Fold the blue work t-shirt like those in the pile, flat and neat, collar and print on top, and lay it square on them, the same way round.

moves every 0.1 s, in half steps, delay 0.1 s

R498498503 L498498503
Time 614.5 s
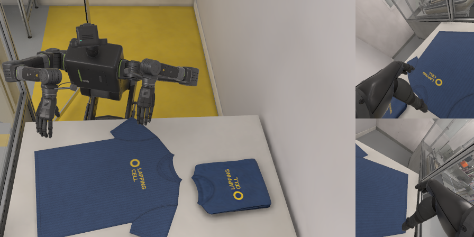C549 R389834517500600500486500401096t515488623i521606624m504606625r487607622l472604602e332818583 L485834542500600500514500599096t515512623i521394624m504394625r487393622l472396602e540831605

B498503502
B493511509
L502496504 B487521517
B481531526
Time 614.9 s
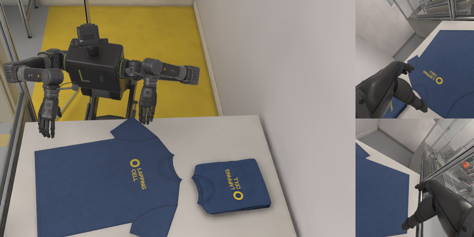C549 R393835518501600501488501401096t515488623i521606624m504606625r487607622l472604602e335818583 L489834544501600501512499599096t515512623i521394624m504394625r487393622l472396602e542831607

B475539533
B470546538
B467550541
B465552544
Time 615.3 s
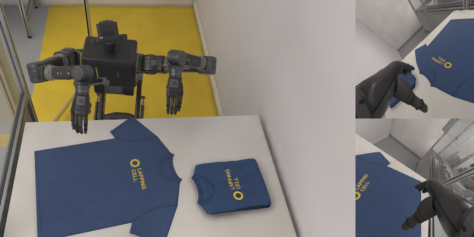C549 R429834527500600500499500400096t515488623i521606624m504606625r487607622l472604602e361818585 L522834563500600500501500600096t515512623i521394624m504394625r487393622l472396602e564831628

B465552544
B466551543
B468548540
B473542535
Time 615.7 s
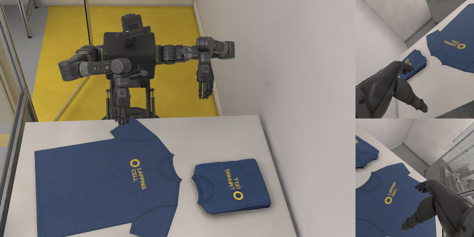C549 R471834542500600500512500401096t515488623i521606624m504606625r487607622l472604602e395818591 L558834591500600500488500599096t515512623i521394624m504394625r487393622l472396602e592831661

B479534528
B484525521
B491514512
hold
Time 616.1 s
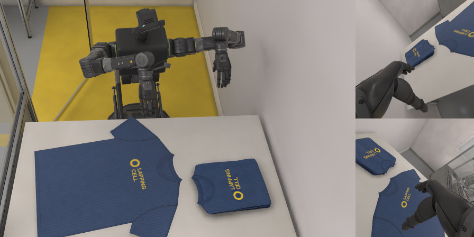C549 R495834554499600500520500402096t515488623i521606624m504606625r487607622l472604602e418818597 L578834609500600500480500598096t515512623i521394624m504394625r487393622l472396602e607830684

hold
hold
hold
hold
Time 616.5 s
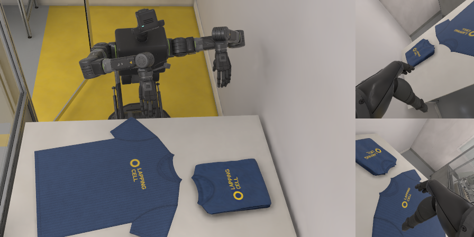C549 R494834553500600501520501402096t515488623i521606624m504606625r487607622l472604602e420818598 L577834609500600501480500598096t515512623i521394624m504394625r487393622l472396602e608830686

hold
hold
hold
hold
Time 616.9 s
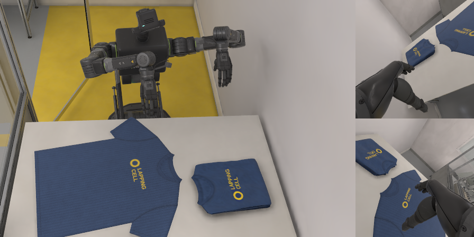C549 R495834554500600500520500402096t515488623i521606624m504606625r487607622l472604602e420818598 L578834610500600500480500598096t515512623i521394624m504394625r487393622l472396602e608831687

hold
hold
R490500500t500504501i500497501m500496500r500496500l500497502 L494500498t500497501i500503501m500504500r500504500l500503502
R478502496t500509501i500491501m500491500r500491500l500493504 L487504493t500491501i500509501m500509500r500510500l500507504
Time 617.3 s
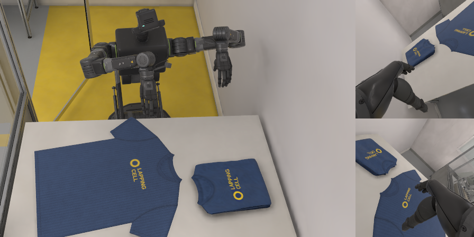C549 R495834554500600500520500402096t515488623i521606624m504606625r487606622l472604602e420818598 L578834609500600500480500598096t515512623i521394624m504394625r487393622l472396602e608831687

R465504490t500511501i500489501m500488500r500488500l500491504 L481508489t500488501i500511501m500512500r500512500l500509504
R458506487t500513500i500488500m500488500r500488500l501491504 L477510484t500488500i500512500m500512500r500512500l501509504
R449508485t500512500i500489500m500488500r500488500l501492503 L474514478t500489500i500511500m500512500r500512500l501508503
R440510484500498500500t500512500i500489500m500488500r500488500l500491502 L470518476t500488500i500511500m500512500r500512500l500509502
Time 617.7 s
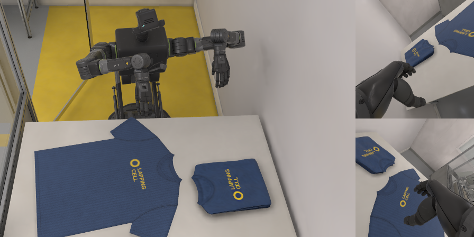C549 R489836552500600500520500402074t515503624i521591626m504592625r488592622l472594607e415820597 L575836606500600500480500598074t515498624i521409626m504408625r488408622l472406607e608830685

R431514480t500512500i500489500m500488500r500488500l500492501 L466522473500498500500t500487500i500511500m500512500r500512500l500508501
R425518478t500505500i500495500m500495500r500495500l500494500 L461526469t500496500i500501500m500501500r500504500l500506500
R414522475t500503500i500495500m500495500r500496500l500495500e431524507 L455530463t501486498i500506499m500503499r500504500l500506500
R407524472500498500500t500499500i500499500m500499500l500495500e426528510 L454534462498498499500t500498500i500504500m500504500l500504500
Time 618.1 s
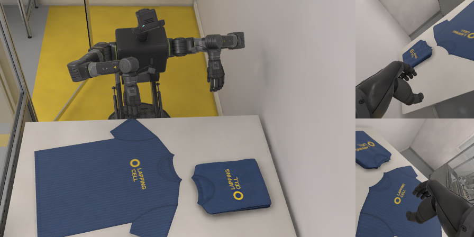C549 R475839548500600500521500402051t515514624i521580626m504580625r488580622l473583609e404824597 L568841600500600501479499598053t515486624i521418626m504418625r488420622l473417609e607828680

R401530470t500507499i500495499m500497499r500498500l500497500e423532514 L451536459t500497500i500503500m500502500l500503500
R401532470t500501500i500498500m500499500e427536516 L449538458t500487498i500509499m500506499
R401534470t500504500i500497500m500498500e430534518 L451540459t500499500i500502500m500501500r500501500
R402536468500498500500t500499500i500501500m500500501 L451542459500498500500t500505500i500499500
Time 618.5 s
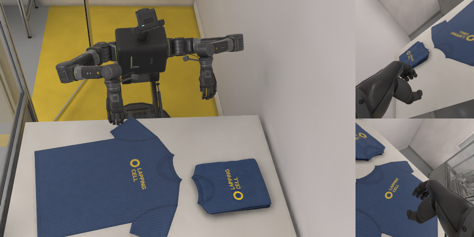C549 R456845541500600500522500402045t515517624i521576625m504577625r488578622l473580609e389830599 L558849592500600500478500598034t515475623i521427625m504424625r488422622l473421609e604826672

R403534470 L451540459m500499501e478486455
R404540472 L451542462
R406540474 L453542463499498502500
R406540474500498500500 L453544463
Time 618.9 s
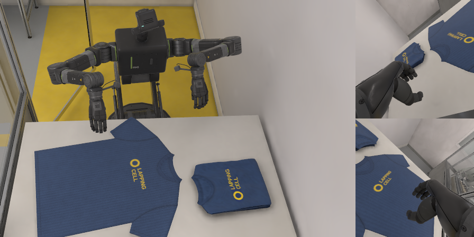C549 R437853535500600500523500403045t515517624i521577625m504577626r488578622l473580609e377837604 L549858583500600500477500597045t515483624i521424625m504423625r488423622l473421609e600824663

R407542472 L454544462
R410542472e462526525 L455544463498498499500
R410544474e464522526 L454544464e469498451
R412544475498498499500e469522522 L456546466
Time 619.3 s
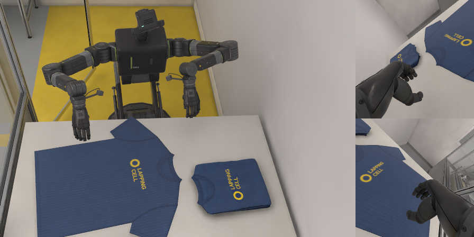C549 R418862529500600501524501403045t515517624i521577625m504577626r488578622l473580609e368844609 L539867575500600500476500597045t515483624i521424625m504423625r488423622l473421609e595824653

R412544475e472522524 L456544466499498502500
R412548475 L456550466
R416546476 L456544466
R416556476 L456552468
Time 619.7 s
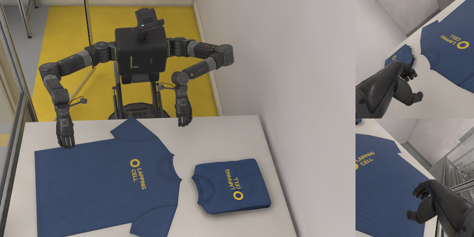C549 R400872524501600500525500403045t515517624i521577625m504577626r488578622l473580609e362848614 L530877568500600500475500597045t515483624i521424625m504423625r488423622l473421609e588824643

R417556475499498502500 L458552470
R418558477 L458552470
R421558480 L460550471
R424560479 L461550472498498499500
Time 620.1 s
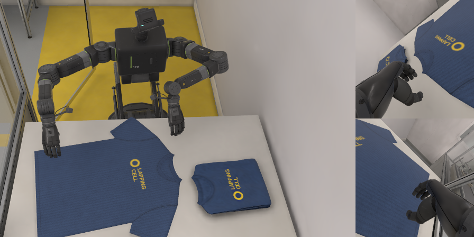C549 R383884518500600500526500403045t515517624i521577625m504577626r488578622l473580609e360853616 L521888561500600500475500597045t515483624i521424625m504423625r488423622l473421609e580829633

R430556481 L464546474
R437554484 L468544477
R446546486 L472538480e466516473
R454540489e513508482 L475534484
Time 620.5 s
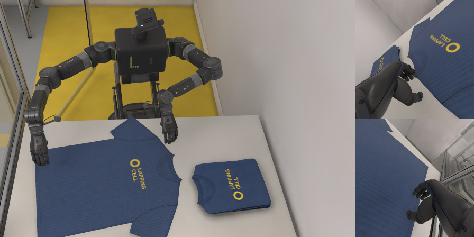C549 R369896514500600500526500403045t515517624i521577625m504577626r488578622l473580609e361857615 L514897556501600500474500597045t515483624i521424625m504423625r488423622l473421609e573834626

R461534492500498500500 L479526488
R467526494 L483522490
R478522496 L489516492
R484516498 L492512494
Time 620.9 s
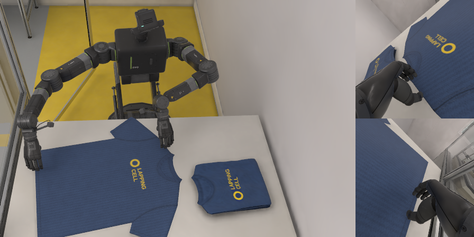C549 R361903512501600500527500404045t515517624i521577625m504577626r488578622l473580609e364859612 L510903553501600500474500597045t515483624i521424625m504423625r488423622l473421609e568837622

R493506500
hold
L500498503
R500496503
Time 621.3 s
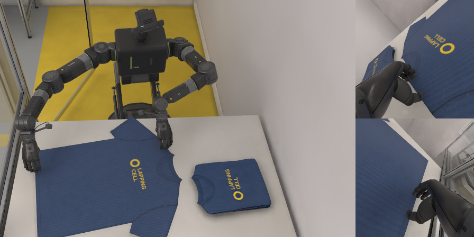C549 R360905512501600500527500404045t515517624i521577625m504577626r488578622l473580609e365860611 L509904552501600500474500597045t515483624i521424625m504423625r488423622l473421609e566838621

hold
hold
hold
L502496504
R504492505 L504496505
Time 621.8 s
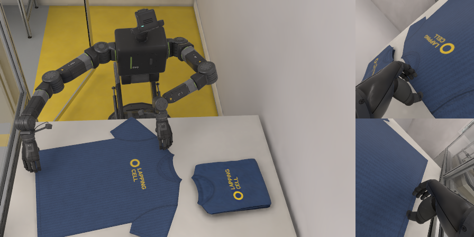C549 R360905512500600500527500404045t515517624i521577625m504577626r488578622l473580609e365860611 L509904552500600500474500597045t515483624i521424625m504423625r488423622l473421609e566838621

R505492506
L502496504
hold
hold
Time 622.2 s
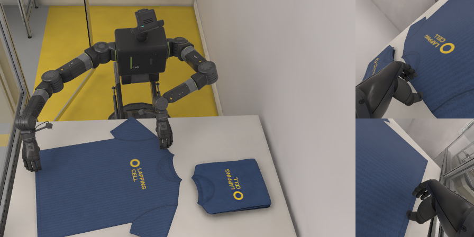C549 R360904512500600500527500404045t515517624i521577625m504577626r488578622l473580609e365859611 L509904552500600500474500597045t515483624i521424625m504423625r488423622l473421609e567838621

hold
R503498502 L502500501
R503508502 L500510500
R503518502 L497520500
R502520501499502502500 L497524500500498503500
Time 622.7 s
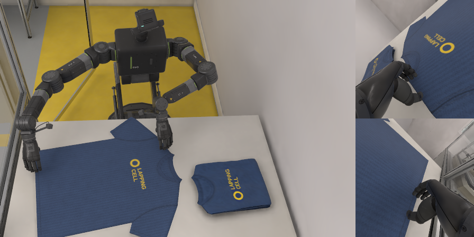C549 R360906512500600500527500404045t515517624i521577625m504577626r488578622l473580609e365860611 L509906552500600500474500597045t515483624i521424625m504423625r488423622l473421609e566838621

R502518501 L497520500
R502514504 L499518502
R502512504 L499514502
R502508504 L500510500
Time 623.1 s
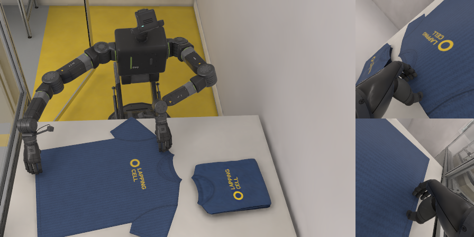C549 R360910512500600500526500403045t515517624i521577625m504577626r488578622l473580609e364862611 L508910552499600500473500596045t515483624i521424625m504423625r488423622l473421609e566841620

R502506504 L502506501
R503504502 L502506501
R500504503m500500499 L502506501
L502508501
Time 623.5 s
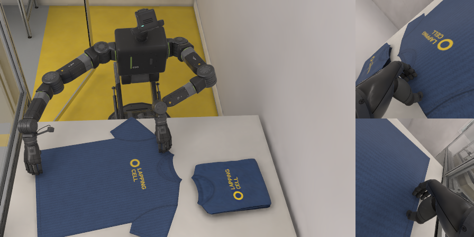C549 R360911512500600499526499403045t515517624i521577625m504577626r488578622l473580609e364862612 L508911552499600500473500596045t515484624i521424625m504424625r488423622l473421609e566842620

R500504503m500499500 Lm500499500
L502506504t500499501i500499501
Li500498501
Rt500500501
Ri500500501 Lm500499501
Lt499500500
Li500498500
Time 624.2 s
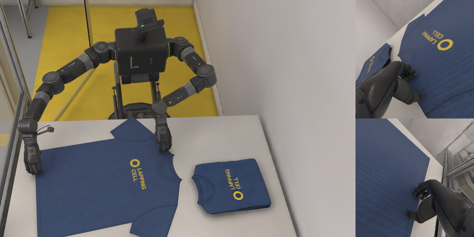C549 R360911512500600499526499403045t515517625i521577626m504577625r488578622l473580609e365863611 L508911552499600500473500596044t515483625i521424626m504423625r488423622l473421609e566843620

R502506501t500502500i500497500m500499500r500499500l500498500 Lt499498500i500501500m500500501r500501500l500502500
Rt500506500i500493500m500495500r500495500l500494500 L502506501t500494500i500506500m500505500r500505500l500505500
R500504503 Ll500506500
Ri500493499m500495500r500495500l500495500 Lt500495500i500506500m500505500r500505500l500505500
Rt500506499i500492499m500495500r500495500l500495500 L502504504t500495500i500507500m500505500r500505500l500505500
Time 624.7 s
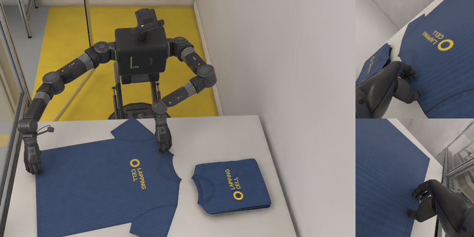C549 R360911512500600499526499403037t515520625i521571626m504572625r488573622l472574609e365863611 L508911551499600499473500596036t515479625i521428626m504427625r488427622l472426609e565843620

R502504504t500506499m500495500r500495500l500495500 Lt500494500i500507500m500505500r500505500l500505500
Ri500495500m500495500r500495500l500495500 Lt500494500i500507500m500505500r500505500l500505500
R500502503t500504500i500495500m500495500r500495500l500495500 Lt500494499i500507499m500505500r500505500l500505500
R500502503t500503500i500495500m500495500r500495500l500495500 Lt500494499i500508499m500505500r500505500l500505500
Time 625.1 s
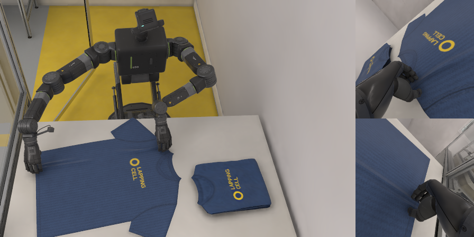C549 R360911512500600499526499403025t515525624i521565625m504566625r488567622l472568609e365863611 L508911551499600500473500596024t515474625i521435626m504434625r488433622l472432609e565843620

Rt500504500i500495500m500495500r500495500l500495500 Lt500494500i500507500m500505500r500505500l500505500
Rt500504500i500495500m500495500r500495500l500495500 Li500505500m500505500r500505500l500505500
R500504503t500504500i500495500m500495500r500494500l500495500 L502506504t500496500i500506500m500505500r500505500l500505500
Rt500505500i500494500m500495500r500494500l500495500 Lt500494499i500507499m500505500r500505500l500505500
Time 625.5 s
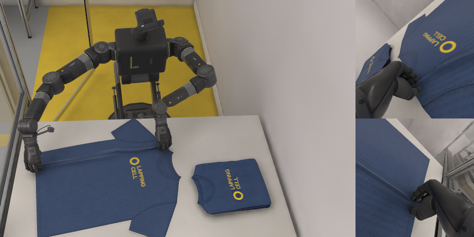C549 R360911512500600499526499403016t515529624i521559626m504560625r488561622l472561609e365863611 L508911551499600500473500596012t515469625i521442626m504440625r488440622l472439609e566842620

Rt500505500i500494500m500495500r500494500l500495500 L502506504t499494499i500507499m500505500r500505500l500505500
Rt500505500i500494500m500495500r500494500l500495500 Lt499494500i500507499m500505500r500505500l500505500
R501506506t500505500i500493499m500495500r500494500l500495500 Lm500505500r500506500l501505500
Rt500506500i500493498m500495500r500494500l501495500 Lt499499500i500506499m500505500r500506500l501505500
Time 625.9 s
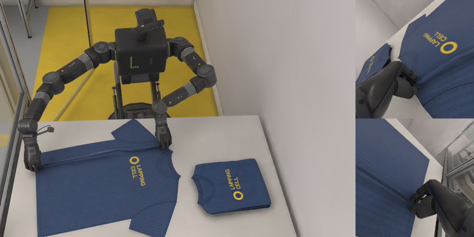C549 R360911512500600499526499403007t515532625i521554627m504554626r488553622l472555609e365863611 L508911552499600500473500596003t516465625i521448626m504446626r488446622l472445609e566843620

Rt500507500i500496499m500494500r500495499l501495500 Li500503499m500506499r500506500l500505500
R500506503t500503499m500494500 Lm500506499
R500506503t501514496i499491497m500496498 Lt500485496i499506498m500503498l500502500
R499506504t502527490i498484494m501493496r500499500 Lt502472490i498512495m501505497
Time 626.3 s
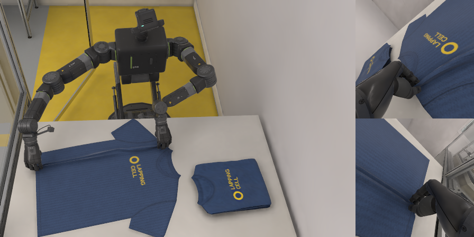C549 R361911512500600499526499403003t515532626i521552626m504550627r487547621l473549609e365863611 L508911551499600500473500596002t515468626i521451625m504450626r487452622l472451609e565843620

R499504504t504539482i497479490m501491494 Lt504461482i498518491m501508494r500501499
Rt504539481i497478489m501490494 L502504504t504461482i498520491m501509495
hold
Lt504463482
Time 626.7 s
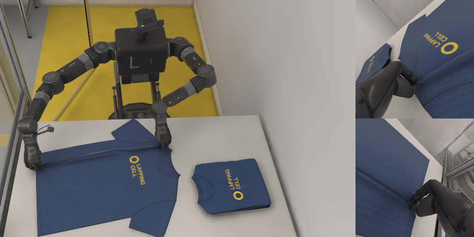C549 R360911512500600499526499403001t515535625i522551626m505551626r487547622l473549609e365863611 L508911552499600500473500596001t515464625i521450626m504448626r487452622l472451609e565843620

Rt504538482 L502506501
R500506503
hold
hold
R500504503
hold
R500506503
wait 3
R500504503
hold
hold
R500506503 L502504504
hold
hold
R501500506 L503498502501502498500
R501492506 L503490502500502497500
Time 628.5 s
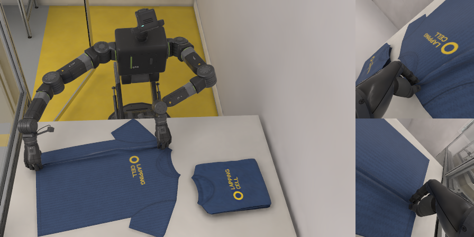C549 R360911512500600499526499403001t515535625i522552626m506551626r487547622l473549609e365863611 L508911552499600500473500596001t516464625i521450626m505448626r487452622l472451609e565843620

R500482507500498500500 L502480504
R501472508498498499500 L502470504497500498500
R503460510496500499500 L504460505496500499500m500511494
R503452510496502499500 L505454506494502498500
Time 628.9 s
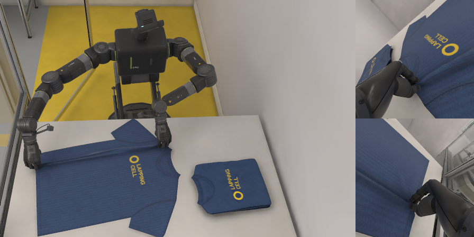C549 R360908512500600499526499404001t516535625i522552626m506551626r487547622l473549609e363862612 L508908552501600499474501597001t516464625i521450626m505447626r487452622l472451609e566841620

R502444511494502498500 L505446506494502498500
R503438512494500498500 L504442505494502498500e503470510
R502434514494500498500 L504434505494500498500e503464512
R502428514494502498500 L505428506494500498500e504460515
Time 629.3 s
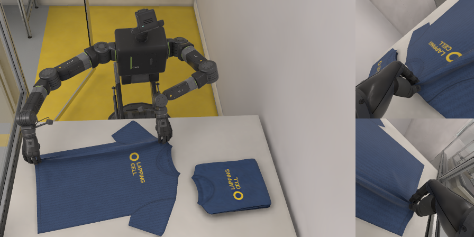C549 R361898514501600495526495403001t516536625i522552626m506551626r487547622l473549609e360859616 L509898552502600495475505597001t516464625i521450626m504448626r487452622l472451609e568836622

R502424514492502497500 L506424505493502500500
R503422512491502499500 L505424506493502500500
R502422514491502499500i497477489 L505426506492502497500
R502424514494502498500 L505426506492502497500
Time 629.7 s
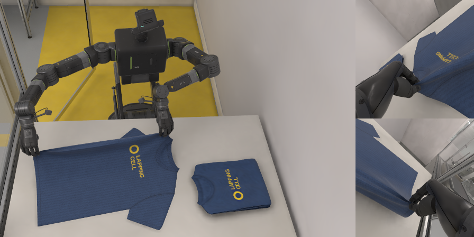C549 R361884516503599490524490404001t516536625i522552626m506551626r487547622l473549609e357855619 L509884553503599490476510597001t516464625i521450626m504448626r487453622l472451609e569829626

R502428514494500498500 L504428505494502498500e498464516
R503434512494500498500 L505434504493500500500
R503446510494502498500 L505448504
R501464508 L504466505496502499500
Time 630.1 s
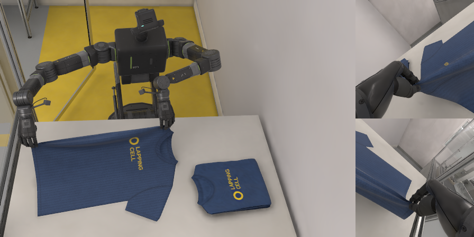C549 R361870518504599485524485404001t515536625i521552626m506552626r487547622l473549609e356852621 L510870553504599485477515596001t516464625i521450626m504448626r487453622l472451609e569822629

R502480504 L503480502
hold
hold
R500498503499500502500
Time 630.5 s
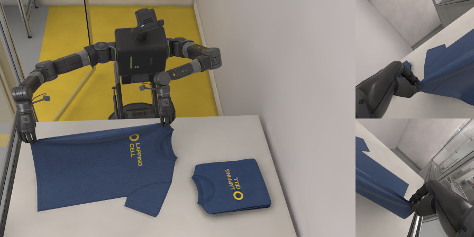C549 R361865518504599484522483404001t515536625i521552626m506552626r487547622l473549609e356850621 L510865553504599483478517596001t516464625i521450626m504448626r487453622l472451609e570820630

hold
hold
R502496504
hold
hold
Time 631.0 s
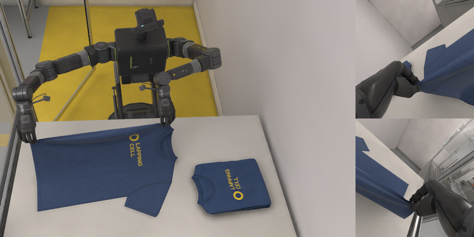C549 R361865518504599484523483404001t515536625i521552626m506552626r487547622l473549609e356850621 L510865553504599483478517596001t516464625i521450626m504448626r487453622l472451609e570820630

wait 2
R502486504497500500500 L502488504
R503474507 L504476505497498500500
R502460511496502499500 L506460505494500501500
R503450517494502498500e495486511 L507450507493502500500
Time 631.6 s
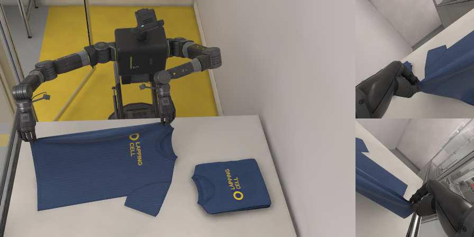C549 R361863519504598482523482404001t515536625i521552626m506552626r487547622l473549609e356850621 L511863553504598482478518596001t516464625i521450626m504448626r487453622l472451609e570820630

R504436522491502499500e491482516 L509438509491502499500
R504426528490502497500 L508428513490502497500
R504416532487504498500 L508416516488502496500e502468524
R503410540487504498500 L508410520487504498500e502462528
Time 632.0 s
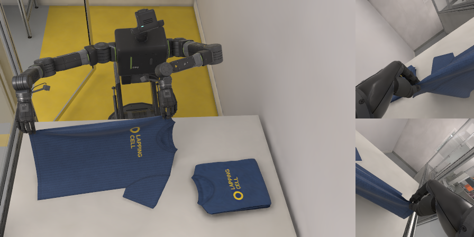C549 R362850523505597476521476405001t515536625i521552626m506552626r487547622l473549609e354847624 L512850555505597476479524595001t516464625i521450626m504448626r487453622l472451609e571816634

R503406544487504498500 L507408525487504498500
R503408547487504498500 L507408527485504497500
R504410550485504497500 L508412530485504497500
R504412550485502497500 L507414532485504497500
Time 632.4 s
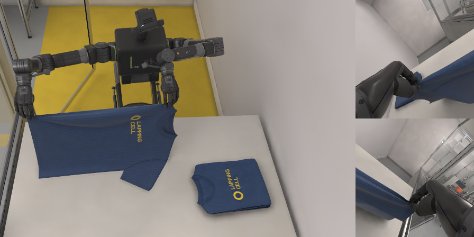C549 R362832531506594467517466407001t515536625i522552626m506552626r487547622l473549609e352844628 L513832559506594467482534592001t516464625i521450626m504448626r487453622l472451609e572809640

R503416554485502497500 L506416536485502497500e504470535
R502420556485502497500 L506418539484502498500e504470535
R501422557484504498500 L504422542484502498500e509476536
R501422557484502498500 L504426542484504498500e507478532
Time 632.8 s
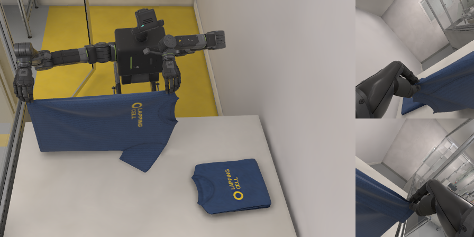C549 R362816540507590457515456411001t515537625i522552626m506552627r487547622l473549609e350843632 L514816565507590457485544589001t516464625i521450626m504448626r487453622l472451609e574804646

R502428558484502498500 L506430544485504497500
R502430558485502497500 L504430545484502498500
R501432563484504498500 L502434548484502498500
R500434564484502498500 L501434553482502497500
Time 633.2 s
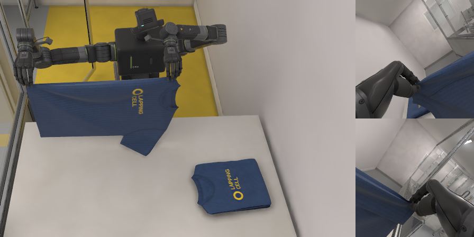C549 R362802551508585447512447416001t515537625i522553626m506553627r487547622l473549609e349841635 L514802573507585447487553584001t516464625i521450626m504448626r487453622l472451609e575800653

R500438569484502498500 L502438558482502497500e508492523
R499442573484502498500 L501442563484502498500e510498517
R499446573484502498500 L501448563485502497500e508504506
R497452572485502497500 L501452563485502497500e506500509
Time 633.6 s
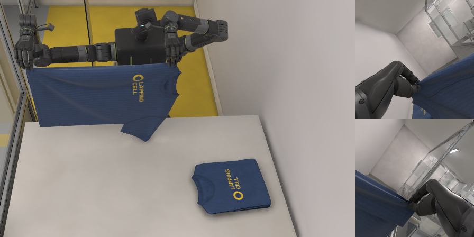C549 R362790565507578438510437423001t515537625i522553626m506553627r487547622l473549609e347840638 L514790584508578438490563577001t516464625i521449626m504447626r487453622l472451609e577798658

R498456568487502498500 L499458559487502498500
R497460565488500499500 L499462559488502499500e504494515
R500466562488500499500 L500468554488500499500e502498504
R499470556488500499500 L501472550488500499500e501498506
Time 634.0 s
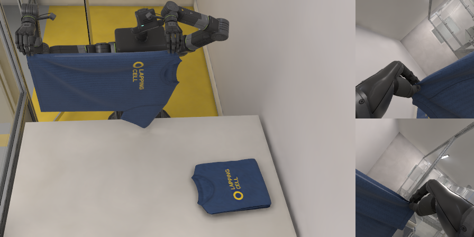C549 R361782577508572431509430429001t515537625i522553626m506553627r487547622l473549609e346840641 L513782595508572431492570571001t516464625i521449626m504447626r487453622l472451609e579798660

R499474549490502500500 L500476544490500500500
R498476543491500499500 L501478540491500499500
R502480538493500500500 L501480536493500500500
R500484534493500500500 L501484530494502498500
